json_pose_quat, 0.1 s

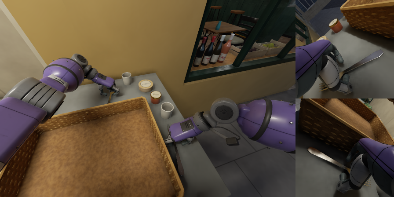R 375 -86 12, -1 5 -100, -19 98 5, 21, tips 17 21 107, 17 72 108, 6 44 75, -10 40 66. L 622 264 13, 1 -5 -100, -9 99 -5, 21, tips 17 -21 107, 17 -72 108, 6 -44 75, -10 -40 66. Base. Head 6 46. Camera 181 8 465, 69 7 -72, 10 -99 0
{"right": {"position": [0.375, -0.086, 0.012], "rotation": [0.002, 0.097, -0.995, -0.023], "gripper": 0.021, "thumb": [0.017, 0.021, 0.107], "index": [0.017, 0.072, 0.108], "middle": [0.006, 0.044, 0.075], "ring": [-0.010, 0.040, 0.066]}, "left": {"position": [0.622, 0.264, 0.013], "rotation": [0.001, -0.047, 0.999, -0.027], "gripper": 0.021, "thumb": [0.017, -0.021, 0.107], "index": [0.017, -0.072, 0.108], "middle": [0.006, -0.044, 0.075], "ring": [-0.010, -0.040, 0.066]}, "base": [0.000, 0.000, 0.000], "head": [0.100, 0.799]}

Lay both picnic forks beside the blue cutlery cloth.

{"right": {"position": [0.375, -0.085, 0.011], "gripper": 0.011, "thumb": [0.017, 0.029, 0.106], "index": [0.018, 0.067, 0.108]}, "left": {"position": [0.622, 0.263, 0.012], "rotation": [0.002, -0.047, 0.999, -0.026], "gripper": 0.011, "thumb": [0.017, -0.029, 0.106], "index": [0.017, -0.066, 0.107]}, "head": [0.103, 0.799]}
